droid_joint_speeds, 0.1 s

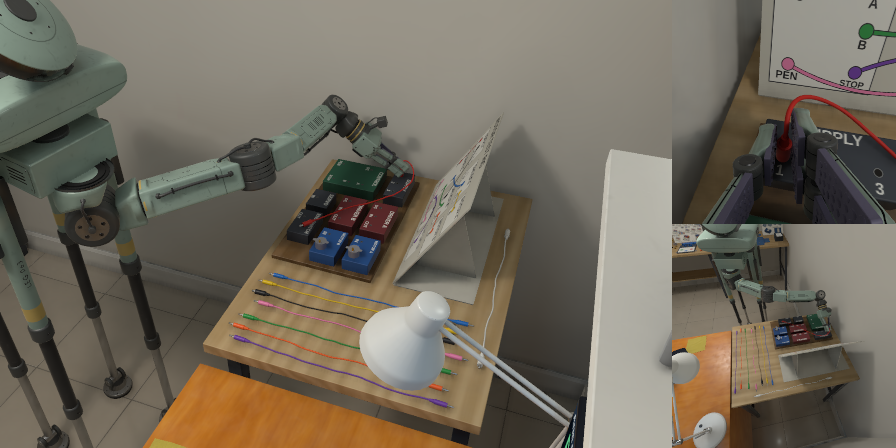R joints -49 97 -103 51 -129 77 86, 598 722 76, 74 29 -61, 37 -93 2, 11. Torso joints 580. Base. Camera 1273 -654 1059, -43 66 -61, 84 54 0

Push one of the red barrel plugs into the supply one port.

[0.00, 0.00, 0.00, 0.00, 0.00, 0.00, -0.01, 0.79, 0.001, 0.000, 0.000, 0.00]
